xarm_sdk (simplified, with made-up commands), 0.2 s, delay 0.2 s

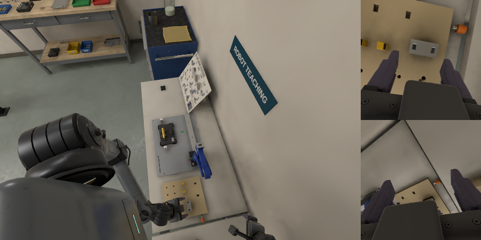R 380 -179 1022, 13 4 -99, -63 -77 -11, 94. L 188 14 842, 48 -15 -87, -30 -96 0, 70. Base. Head 61 61. Camera 191 57 1782, 23 42 -88, 88 -48 0
right.set_servo_cartesian([379.7, -179.5, 1022.2, -173.6, -4.1, -39.9])
right.set_gripper_position(850)
left.set_servo_cartesian([187.6, 13.9, 841.9, -179.9, -30.0, -17.3])
left.set_gripper_position(634)
base.move(0.0, 0.0, 0.0)
head.move(61.2, 61.3)

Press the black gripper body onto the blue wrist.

right.set_servo_cartesian([390.1, -220.9, 971.7, -179.9, -5.1, -50.2])
left.set_servo_cartesian([187.9, 13.9, 842.0, -180.0, -30.0, -17.2])
base.move(0.0, 0.1, 0.0)
